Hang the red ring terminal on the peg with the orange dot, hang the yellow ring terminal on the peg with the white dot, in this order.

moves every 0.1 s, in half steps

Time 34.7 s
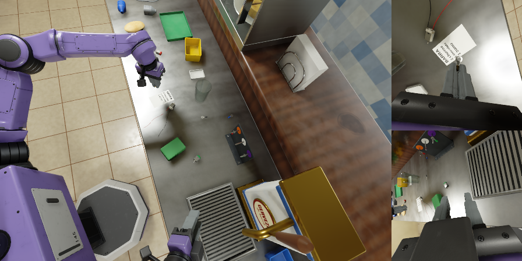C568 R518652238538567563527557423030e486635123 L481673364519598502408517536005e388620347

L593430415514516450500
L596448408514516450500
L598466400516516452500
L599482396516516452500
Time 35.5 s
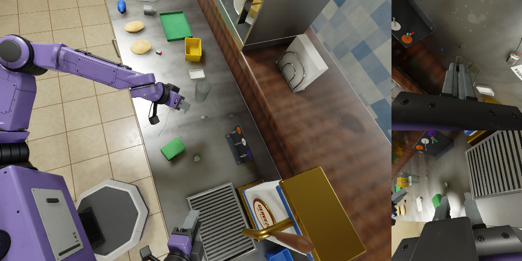C568 R518652238538567563527557423030e486635123 L513661332568573511436551557005e394620345

L598492394522512454500e570502476
L601494397522512454500e579510472
L607496407523510454500e590522466
L614498419523510454500e598536462
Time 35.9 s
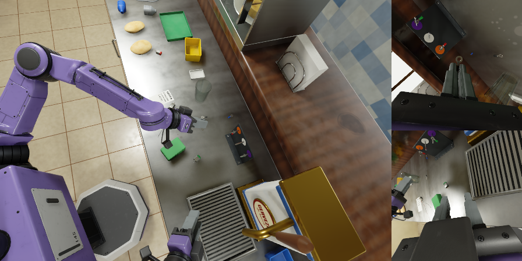C568 R518652238538567563527557423030e486635123 L530660315584552515453557568005e407620340

L614500437523508456500
L608502454522506460500
L585502471516504469500
L560504484511504478500
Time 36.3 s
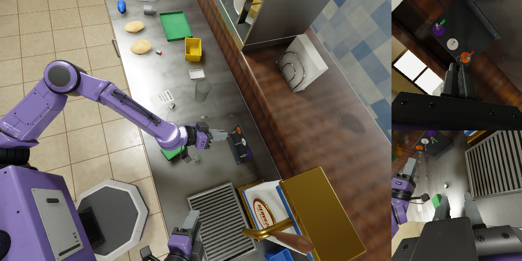C568 R518652238538568563527557423030e486635123 L548660306594530516469557576005e422627333

L532504493507502487500
hold
hold
hold
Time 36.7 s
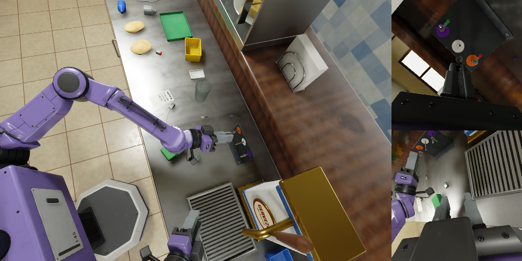C568 R518652238538567563527557423030e486635123 L552660305596524516473556578005e425630331

L500500500
hold
hold
hold
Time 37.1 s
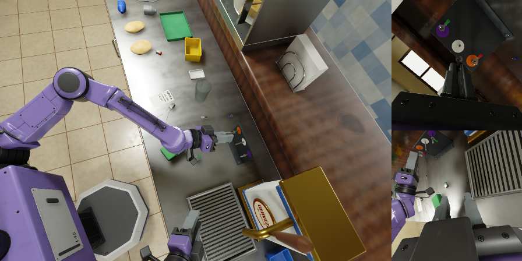C568 R518652238538567563527557423030e486635123 L552660305596524516473556578005e425630331

hold
L507508496
L514518491500500498500
L524526487
